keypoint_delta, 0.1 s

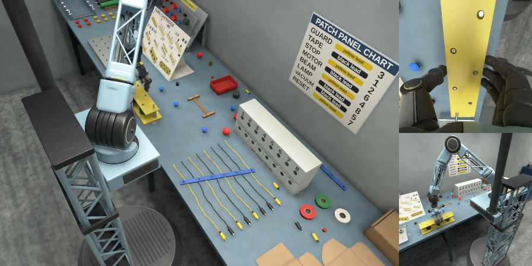R -275 1146 1274, 1 100 -1, -85 0 -53, 78, tips 0 -53 176, 30 48 178, 0 49 178, -30 49 178. Base. Camera 1228, 5 76 65, 100 -6 0

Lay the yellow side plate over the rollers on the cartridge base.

R500501500503499501496499497t500497500i500503500m500503500r500503500 B500500500
